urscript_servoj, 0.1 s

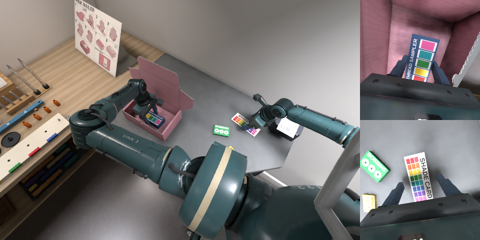R joints 79 -6 -108 60 91 -51 -6, 490 148 853, 9 32 -94, 96 -28 0, 87. L joints 98 97 -126 84 103 -65 -111, 283 581 854, -1 -18 -98, -100 5 0, 60. Torso joints 438. Base. Camera -36 239 1594, 44 24 -87, 49 -87 0
servoj([1.3820, -0.1121, -1.8808, 1.0536, 1.5844, -0.8857, -0.1115]) # right
rq_move(53) # right
servoj([1.7089, 1.6927, -2.1966, 1.4726, 1.7920, -1.1361, -1.9317]) # left
rq_move(115) # left
set_torso([0.438])
set_base([0.000, 0.000, 0.0000])

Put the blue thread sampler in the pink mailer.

servoj([1.3808, -0.1138, -1.8803, 1.0501, 1.5855, -0.8864, -0.1139]) # right
servoj([1.6936, 1.6751, -2.2187, 1.4577, 1.8120, -1.0993, -1.9423]) # left
rq_move(122) # left
